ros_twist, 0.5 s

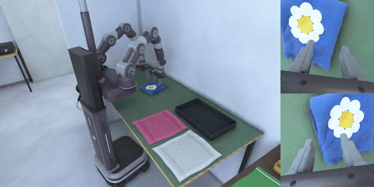R 448 -85 885, -1 24 -97, 1 97 24, 50. L 449 74 888, 1 -24 -97, 0 97 -24, 50. Base. Camera -517 -1105 1629, 51 68 -52, 77 -63 -7

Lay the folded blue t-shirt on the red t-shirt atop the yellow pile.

right_twist: {linear: {x: -0.006, y: 0.000, z: 0.003}, angular: {x: 0.00, y: 0.00, z: 0.00}}
right_gripper: {position: 0.050}
left_twist: {linear: {x: -0.006, y: 0.000, z: 0.003}, angular: {x: 0.00, y: 0.00, z: 0.00}}
left_gripper: {position: 0.050}
cmd_vel: {linear: {x: 0.025, y: 0.000}, angular: {z: 0.007}}
